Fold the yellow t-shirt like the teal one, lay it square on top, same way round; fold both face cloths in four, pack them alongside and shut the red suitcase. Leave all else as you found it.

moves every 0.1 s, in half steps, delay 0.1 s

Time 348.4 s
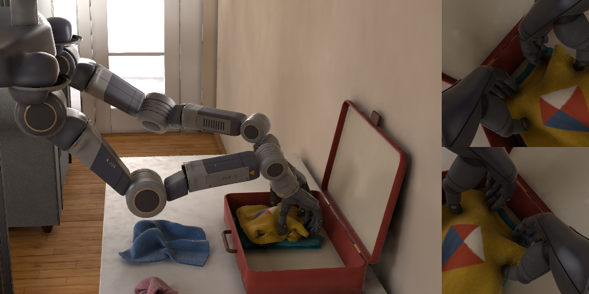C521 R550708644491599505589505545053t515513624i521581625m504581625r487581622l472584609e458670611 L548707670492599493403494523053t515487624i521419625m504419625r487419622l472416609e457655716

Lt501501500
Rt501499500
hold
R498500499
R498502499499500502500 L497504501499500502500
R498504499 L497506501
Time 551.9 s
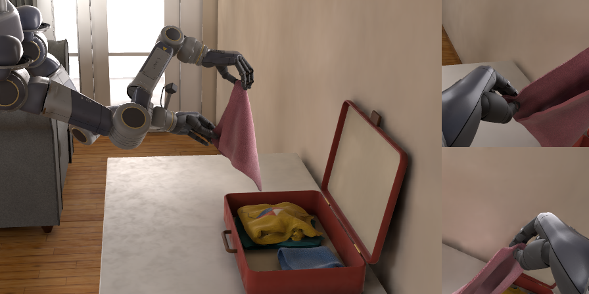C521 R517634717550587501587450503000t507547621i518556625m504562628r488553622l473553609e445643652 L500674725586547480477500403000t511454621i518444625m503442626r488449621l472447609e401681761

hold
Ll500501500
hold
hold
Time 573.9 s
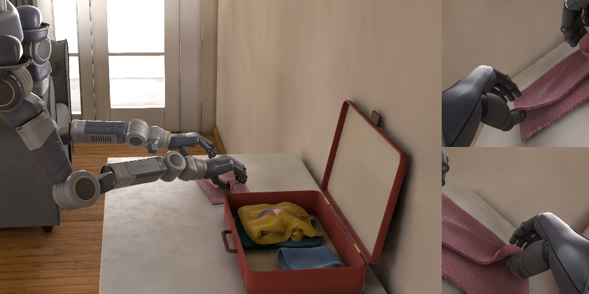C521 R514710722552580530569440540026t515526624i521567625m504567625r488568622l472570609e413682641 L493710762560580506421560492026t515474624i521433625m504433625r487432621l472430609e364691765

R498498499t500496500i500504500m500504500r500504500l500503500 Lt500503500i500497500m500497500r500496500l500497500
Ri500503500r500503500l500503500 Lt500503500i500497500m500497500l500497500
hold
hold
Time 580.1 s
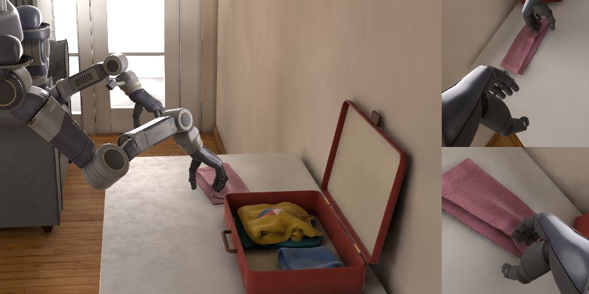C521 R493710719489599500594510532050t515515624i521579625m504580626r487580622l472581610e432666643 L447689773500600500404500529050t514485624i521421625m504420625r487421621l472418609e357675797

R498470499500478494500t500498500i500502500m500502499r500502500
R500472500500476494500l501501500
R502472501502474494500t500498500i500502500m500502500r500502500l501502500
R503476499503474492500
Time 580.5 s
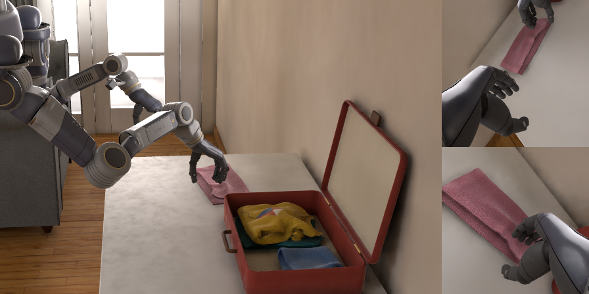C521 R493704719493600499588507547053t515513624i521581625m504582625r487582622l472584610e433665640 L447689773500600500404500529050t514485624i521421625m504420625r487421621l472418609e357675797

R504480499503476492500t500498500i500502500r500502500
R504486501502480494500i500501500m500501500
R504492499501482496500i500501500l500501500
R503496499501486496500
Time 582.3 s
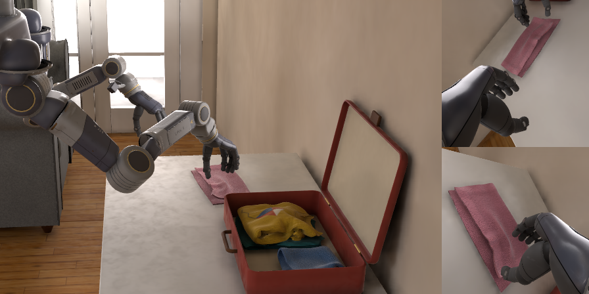C521 R502700719500600500566500575057t515511624i521583625m504583625r487584622l473586610e448664632 L449689766500600500402500518050t514485624i521421625m504420625r487421621l472418609e356675783

B523452545
B519459538
B515470528
B509483516
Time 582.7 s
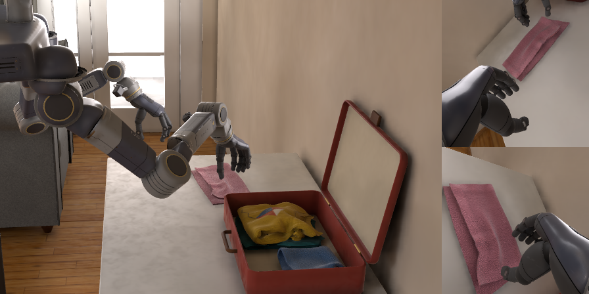C521 R511700720500600500555500583057t515511624i521583625m504583625r487584622l473586610e472664626 L451689759500600500400500504050t514485624i521421625m504420625r487421621l472418609e357675761

hold
hold
hold
hold
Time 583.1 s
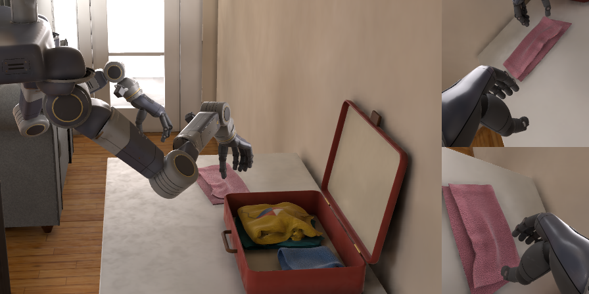C521 R510700722500600500554500584057t515511624i521583625m504583625r487584622l473586610e473664626 L451689760500600500400500503050t514485624i521421625m504420625r487421621l472418609e357675759

hold
hold
hold
hold
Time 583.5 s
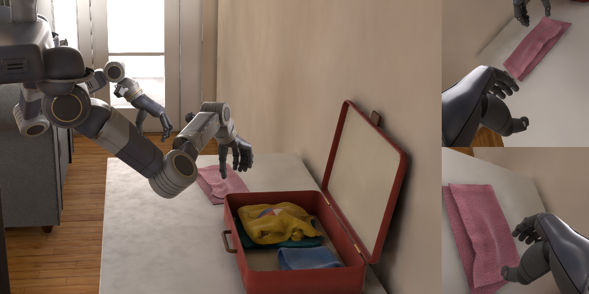C521 R511700721500600500554500584057t515511624i521583625m504583625r487584622l473586610e473664626 L451689760500600500400500503050t514485624i521421625m504420625r487421621l472418609e358675760

R496498501500496500500
R496500505500490500500
R495500509500484500500
R494500511502480501500t500499500i500501500m500501500r500501500
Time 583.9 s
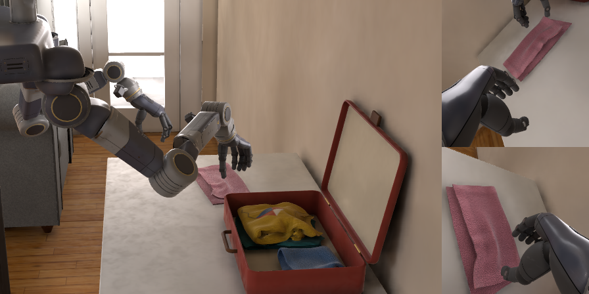C521 R510700723500600500548500588057t515511624i521583625m504583625r487584622l473586610e474663627 L451689760500600500400500503050t514485624i521421625m504420625r487421621l472418609e358675760

R491502514502474501500
R490504516502470501500
R490504516499470502500
R492506518499470502500
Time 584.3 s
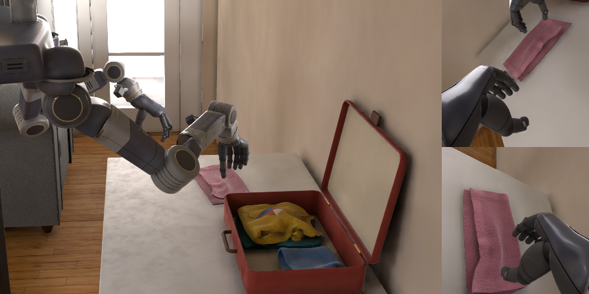C521 R509701726499600500531500595059t515510624i521584625m504584625r487584622l473586610e474662629 L451689760500600500400500503050t514485624i521421625m504420625r487421621l472418609e358675760

R492508518502470501500
R490508516502470501500
R490510516502472501500
R492512516502470501500
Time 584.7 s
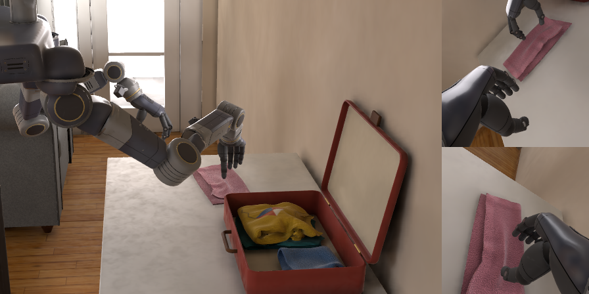C521 R507704731498600500506500600059t515510624i521584625m504584625r487584622l473586610e475659635 L451689760500600500400500503050t514485624i521421625m504420625r487421621l472418609e358675760

R492514516502470501500
R492516516501470503500
R493516514501474503500
R494514513502478501500
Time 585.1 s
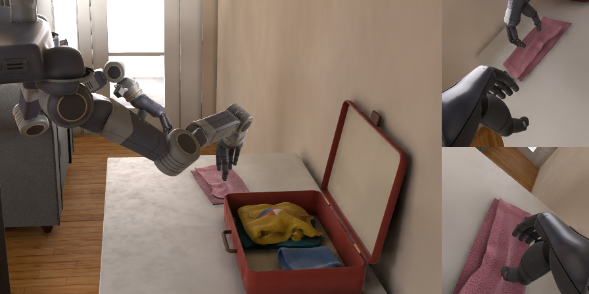C521 R506707735496600500486499599059t515510624i521584625m504584625r487584622l473586610e475656642 L451689760500600500400500503050t514485624i521421625m504420625r487421621l472418609e358675760

R495510507503482499500
R497506503500488500500
R498504499500494500500
R498500499
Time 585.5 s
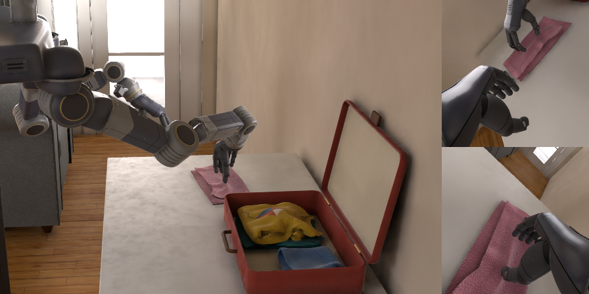C521 R505710737496600501474498597059t515510624i521584625m504584625r487584622l473586610e474653649 L451689760500600500400500503050t514485624i521421625m504420625r487421621l472418609e358675760

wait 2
R499500497
R499504497
R499508497
R499510496
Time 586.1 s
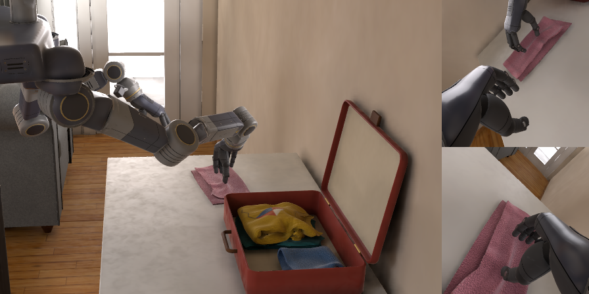C521 R505710737496600501474498597059t515510624i521584625m504584625r487584622l473586610e473653649 L451689760500600500400500503050t514485624i521421625m504420625r487421621l472418609e358675760

R499512496
R497514497
R497514497
R499512497
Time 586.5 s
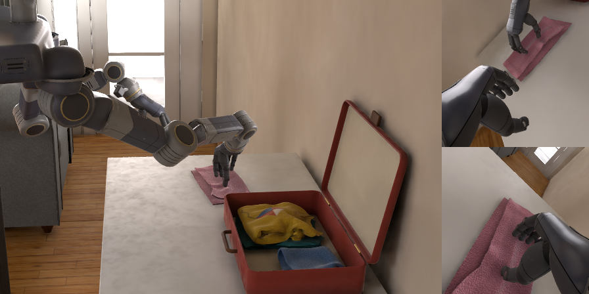C521 R505714737496600501474498597059t515510624i521584625m504584625r487584622l473586610e472654650 L451689760500600500400500503050t514485624i521421625m504420625r487421621l472418609e358675760

R499508497
R499506496t500499500
hold
Rt500499501
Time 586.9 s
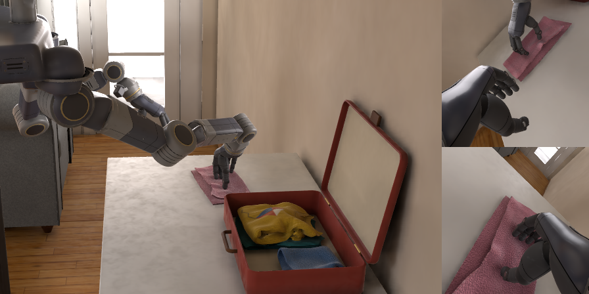C521 R505715737496600501474498597059t515510624i521584625m504584625r487584622l473586610e472654650 L451689760500600500400500503050t514485624i521421625m504420625r487421621l472418609e358675760

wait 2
Rr500497500l500497500
Rt500507499i500496500m500498500r500494500l500494500
Rt501516498i499491500m500496500
Rt502525496i499487499m500494499
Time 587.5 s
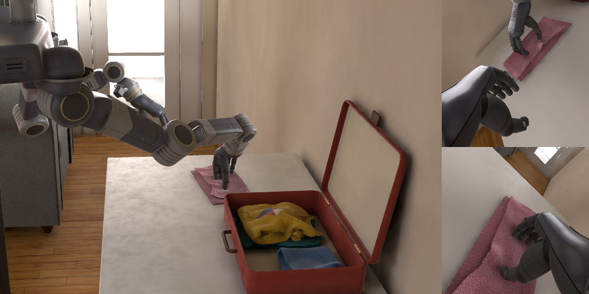C521 R505715737496600501474498597053t515514624i521581625m504582625r487580622l473581610e472654650 L451689760500600500400500503050t514485624i521421625m504420625r487421621l472418609e358675760

Rt502523496i500487498m500492499r500496500l500496500
Rt501513498i500490499m500492500r500493500l500494500
Rt500503500m500494500r500492500l500493500
Rt499495501i500499500m500497500r500496500l500497500
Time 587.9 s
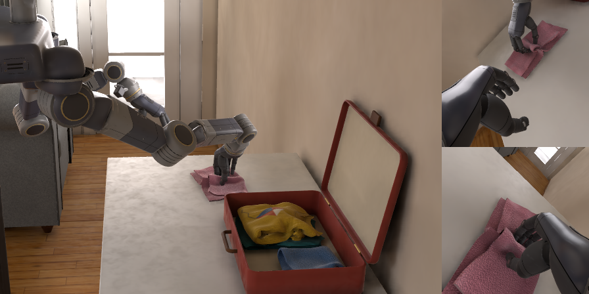C521 R505715737496600501474498597022t517534621i521569624m504574624r487573622l473575610e472654650 L451689760500600500400500503050t514485624i521421625m504420625r487421621l472418609e358675760

Rt499488503i500505501m500501501r500502500l500502500
Rt498484503i500508501m500504501r500506500l500506500
Rt499485502i500508501
Rt499487501i500507500m500504501
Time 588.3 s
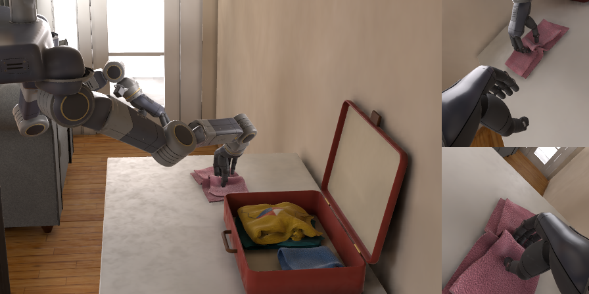C521 R505715737496600501474498597035t515524624i521573625m504575625r487575622l473578610e472654650 L451689760500600500400500503050t514485624i521421625m504420625r487421621l472418609e358675760

Rt499490500i500505500
Rt499492500m500502501
Rt500499500i500499500m500499500r500498500l500498500
Rt501509500i500497500r500495500l500495500
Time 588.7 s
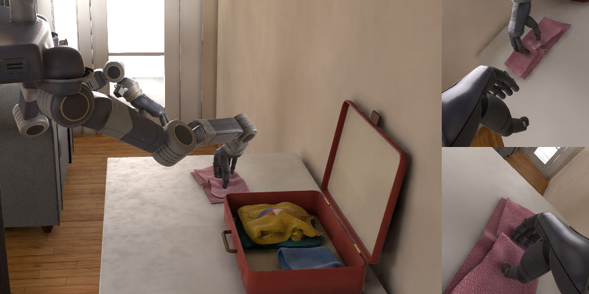C521 R505715737496600501474498597047t515515624i521578625m504577625r487577622l473579610e472654650 L451689760500600500400500503050t514485624i521421625m504420625r487421621l472418609e358675760

Rt502521497i500491499m500496499
Rt503530493i500486498m500493499
Rt503530490i500484497m500491498r500497500l500497500
Rt501518494m500492499r500495500l500495500
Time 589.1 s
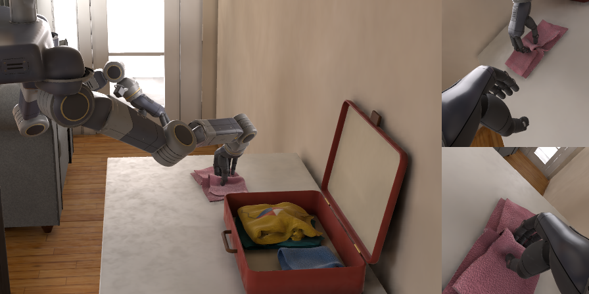C521 R505715737496600501474498597018t517537620i521568624m504572624r487572622l472575610e472654650 L451689760500600500400500503050t514485624i521421625m504420625r487421621l472418609e358675760

Rt500505500i500494499m500494500r500494500l500493500
R498502495t499499502i500496500r500495500
Rt499498502r500495500l500495500
Rt499498502m500497500r500496500l500496500
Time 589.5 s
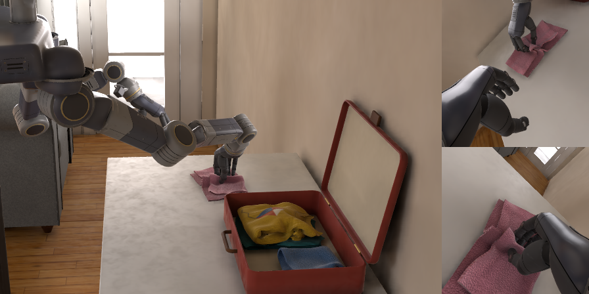C521 R505715737496600501474498597010t517541620i521565625m504567624r487566622l472567610e472654650 L451689760500600500400500503050t514485624i521421625m504420625r487421621l472418609e358675760

Rt499500501i500495499m500497500r500496500
Rt500505499i500493499m500496500l500498500
Rt501509497i500491498m500494499r500497500l500498500
Rt502516493i499487496m500492498
Rt502521490i499485495m500491497r500497500l500498500
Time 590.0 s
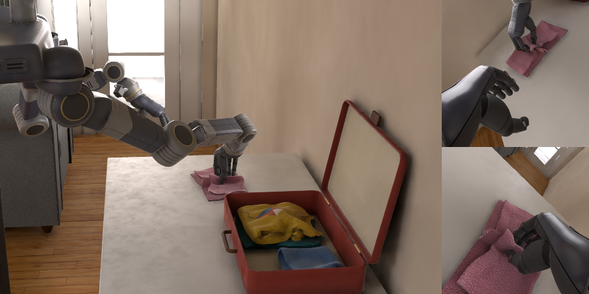C521 R505715737496600501474498597008t516540622i521563625m504564625r487562622l472563610e472654650 L451689760500600500400500503050t514485624i521421625m504420625r487421621l472418609e358675760

Rt503525488i499482494m501491497l500498500
Rt503524488m501491497
Rt503525487i499481493r500498499l500498500
Rm500490497
Rt503525486i500480492r500497500l500498500
Rt504526486
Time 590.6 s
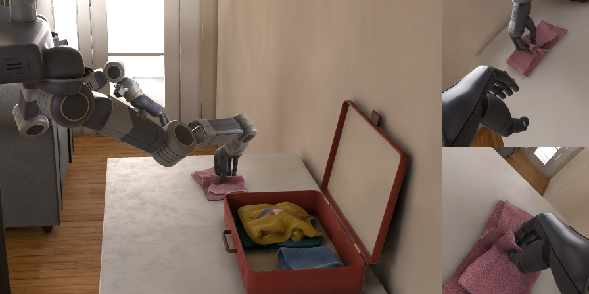C521 R505715737496600501474498597005t515543621i520563625m504562625r487559622l472560610e472654650 L451689760500600500400500503050t514485624i521421625m504420625r487421621l472418609e358675760

Rm501489496
hold
Ri498480492r500498499l500499500
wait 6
R498496495
R498486495
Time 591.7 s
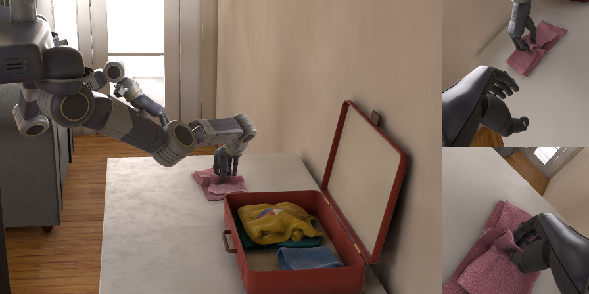C521 R505715737496600501474498597004t517543621i522562625m504561625r487558622l472558610e472654650 L451689760500600500400500503050t514485624i521421625m504420625r487421621l472418609e358675760

R498474495t503527486
R497462497
R499450497e513484486
R499440497501502498500i497479492m500488495r501498500
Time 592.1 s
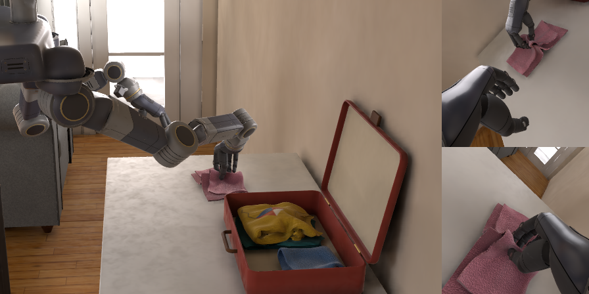C521 R505709737496600501474498597004t517543621i523563625m504562625r487557622l472558610e474653647 L451689760500600500400500503050t514485624i521421625m504420625r487421621l472418609e358675760

R496436494499504497500l500499500
R494436494499506497500
R494436494499506497500
R494440492499504497500t505528485i501478492
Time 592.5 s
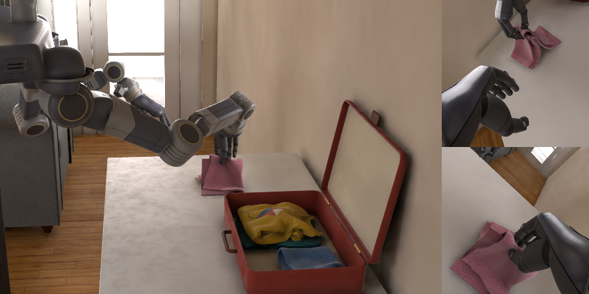C521 R504695736498600501478499597004t515543622i519562625m503561625r488556622l472557610e477650643 L451689760500600500400500503050t514485624i521421625m504420625r487421621l472418609e357675759

R493452489499504497500r500498499
R491462490501506498500
R493472491500512500500m501488495l501499500
R491482488500520500500e507502479
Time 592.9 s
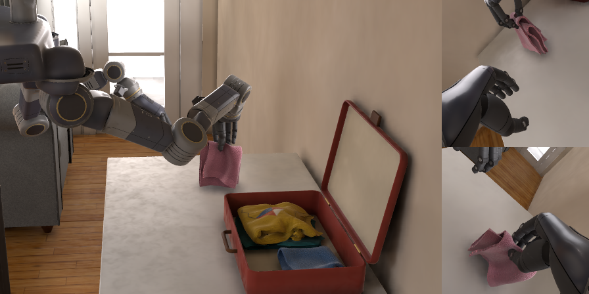C521 R503685734500600500482500598004t515543622i521562626m503561625r487556622l472557610e479649640 L451689760500600500400500503050t514485624i521421625m504420625r487421621l472418609e358675760

R488486485500524500500t504529484r500498500
R487486483500524500500i498478491
R486488478500524500500
R487488476500524500500m501487495
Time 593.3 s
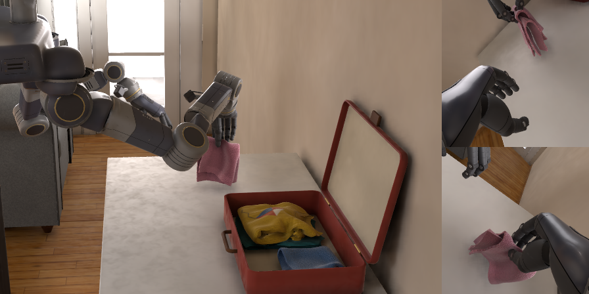C521 R501682732500600500500500600004t514542622i519561626m503561625r487556622l473556610e480652634 L451689760500600500400500503050t514485624i521421625m504420625r487421621l472418609e358675760

R483488475500524500500
R482488473500524500500
R481490470500526500500t507530484r500497499l500499500
R479492469500526500500
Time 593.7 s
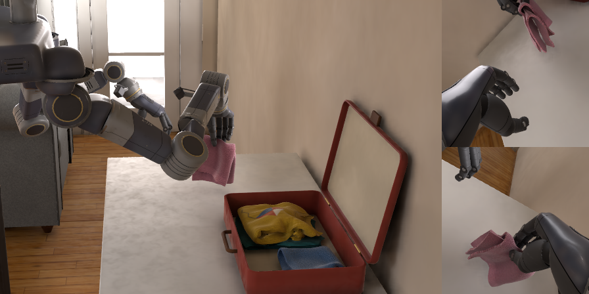C521 R498680726500600500519500598004t512542622i518561625m503560626r487556623l473556610e479655628 L451689760500600500400500503050t514485624i521421625m504420625r487421621l472418609e358675760

R480492467500524500500
R478492465499524502500
R475494462499524502500e496510475
R474496459498524499500
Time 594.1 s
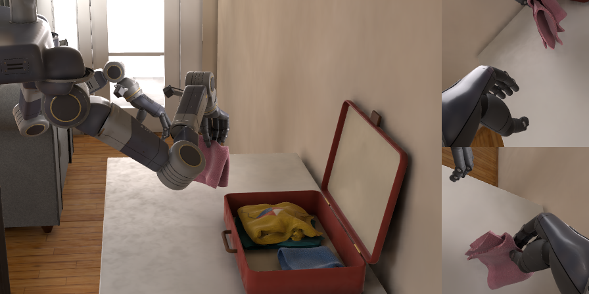C521 R493679719500600500537500593004t512542622i518561625m504561626r487556622l473555610e478659622 L451689760500600500400500503050t514485624i521421625m504420625r487421621l472418609e358675760

R474494459498524499500
R474496459500524500500
R476498460500522500500
R476498464500518500500
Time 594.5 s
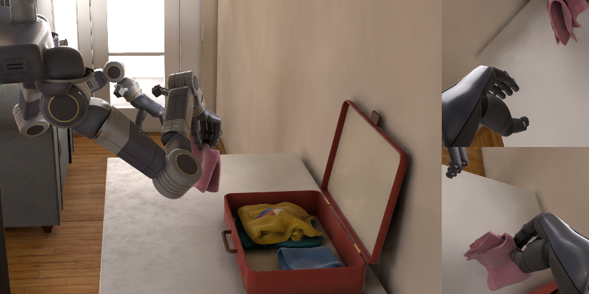C521 R487678710500600500553500585003t511542622i518560625m504561626r487556623l473555610e475663617 L451689760500600500400500503050t514485624i521421625m504420625r487421621l472418609e358675760

R482498473500514500500
R488498481497510501500
R493498489
R497498497500502500500
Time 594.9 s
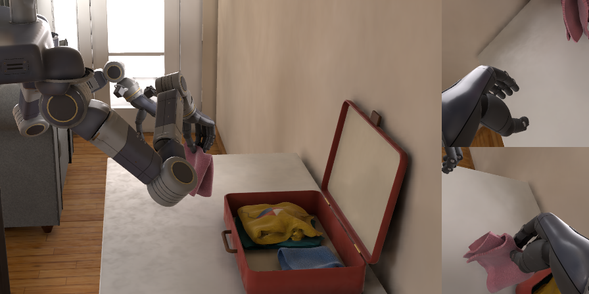C521 R484678706500600500561500579003t511542622i518560625m504561626r487556623l473555610e474665616 L451689760500600500400500503050t514485624i521421625m504420625r487421621l472418609e358675760

hold
R499500497
hold
hold
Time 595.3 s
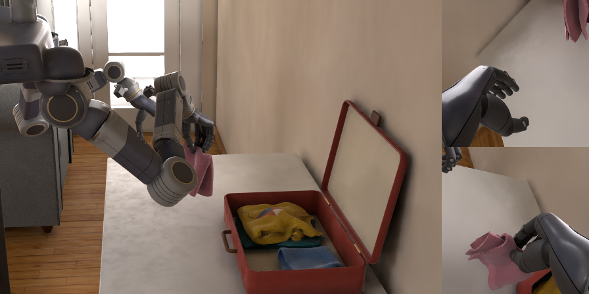C521 R484678705500600500562500579003t511542622i518560625m504561626r487556623l473555610e473665616 L451689760500600500400500503050t514485624i521421625m504420625r487421621l472418609e358675760

hold
hold
hold
hold
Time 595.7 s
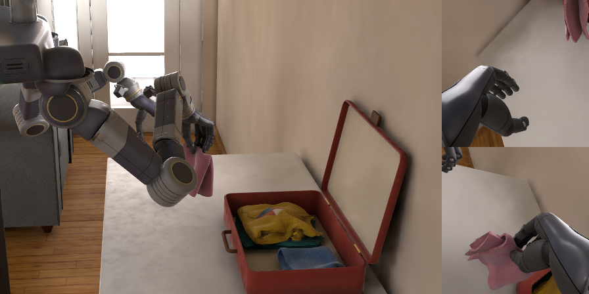C521 R484678705500600500562500579003t511542622i518560625m504561626r487556623l473555610e473665616 L451689760500600500400500503050t514485624i521421625m504420625r487421621l472418609e358675760

hold
hold
hold
hold
